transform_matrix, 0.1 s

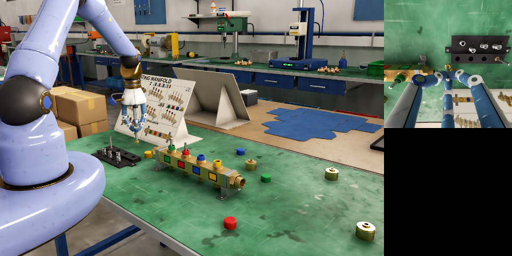R 503 219 140, 0 1 -100, 51 86 1, 3, tips 0 -10 146, 8 5 146, -8 5 146. Base. Camera -203 -758 506, 68 67 -30, 69 -72 -3
matrix: -0.862 0.507 0.000 0.503 0.507 0.862 0.006 0.219 0.003 0.006 -1.000 0.140; gripper: 0.003; thumb: 0.000 -0.010 0.146; index: 0.008 0.005 0.146; middle: -0.008 0.005 0.146
base: 0.000 0.000 0.000

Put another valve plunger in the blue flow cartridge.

matrix: -0.862 0.507 -0.005 0.501 0.507 0.862 0.000 0.170 0.004 -0.003 -1.000 0.150; gripper: 0.000; thumb: 0.000 0.000 0.140; index: -0.004 -0.002 0.138; middle: 0.004 -0.002 0.138
